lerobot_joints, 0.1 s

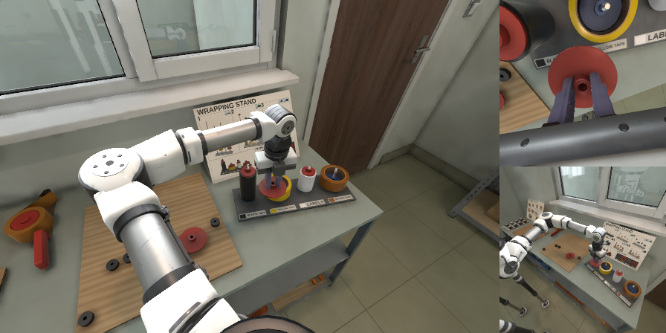R joints -58 98 91 106 82 87 108, 728 39 156, 0 0 -100, 40 -92 0, 21. Torso joints 581. Base. Camera 252 16 659, 72 15 -67, 20 -98 0
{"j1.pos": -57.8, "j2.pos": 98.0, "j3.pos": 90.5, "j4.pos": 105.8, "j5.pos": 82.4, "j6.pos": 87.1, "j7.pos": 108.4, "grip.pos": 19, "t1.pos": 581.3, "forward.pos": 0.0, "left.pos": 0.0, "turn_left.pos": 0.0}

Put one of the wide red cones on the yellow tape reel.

{"j1.pos": -50.3, "j2.pos": 97.6, "j3.pos": 91.4, "j4.pos": 94.6, "j5.pos": 82.7, "j6.pos": 87.5, "j7.pos": 112.1, "grip.pos": 14, "t1.pos": 581.3, "forward.pos": -0.2, "left.pos": -0.1, "turn_left.pos": 0.0}
